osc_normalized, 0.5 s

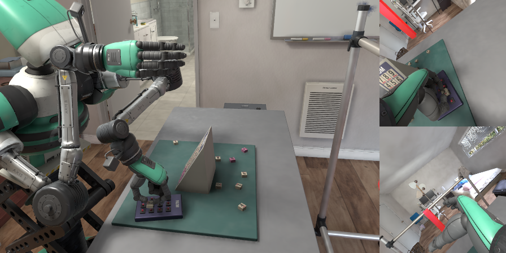R 498 8 440, 55 83 -13, 84 -53 15, 96, tips 15 -12 123, 21 106 124, 4 106 125, -13 107 122, -28 104 102. L 462 -71 52, -13 -7 -99, -89 -43 15, 5, tips 17 -32 107, 18 -60 108, 6 -44 68, -10 -42 60, -21 -40 54. Camera 837 -592 575, -39 81 -43, 91 42 -4

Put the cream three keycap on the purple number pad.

[0.000, 0.000, 0.000, 0.000, 0.000, 0.000, -1.00, 0.000, 0.000, 0.000, 0.000, 0.000, 0.000, 0.000, 0.000, 0.000, 0.000, 0.000, 0.000, 0.000, 0.000, 0.000, 0.013, 0.020, -0.014, 0.007, -0.012, 0.000, 0.97, 0.000, 0.000, 0.000, 0.000, 0.000, 0.000, 0.000, 0.000, 0.000, 0.000, 0.000, 0.000, 0.000, 0.000, 0.000]
